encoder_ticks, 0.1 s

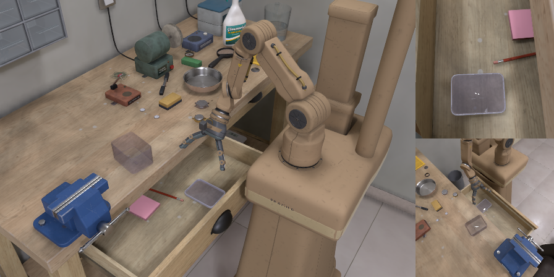R joints 102 44 121 55 47 -86, 137 -278 162, 59 -8 -80, -3 -100 8, 106, tips 0 -75 115, 10 74 116, -10 75 116. Torso joints 476. Camera 913 282 1007, -64 -44 -63, -57 82 -1
3209,2546,3422,2669,2582,1068,106,0,-75,115,10,74,116,-10,75,116,476

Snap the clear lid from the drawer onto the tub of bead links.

3211,2542,3442,2664,2582,1073,106,0,-75,115,10,74,116,-10,61,123,476
